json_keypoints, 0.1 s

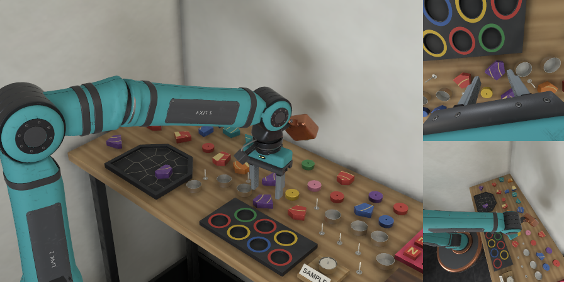R 576 -160 51, 0 0 -100, -11 99 0, 59. Camera -423 -929 992, 61 58 -54, 67 -74 -3
{"arm": {"points": [576.0, -160.3, 171.2, 580.5, -199.1, 51.1, 572.2, -120.8, 51.3]}}

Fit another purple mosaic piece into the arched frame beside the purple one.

{"arm": {"points": [575.1, -157.7, 167.5, 578.6, -196.6, 47.4, 572.1, -118.1, 47.6]}}
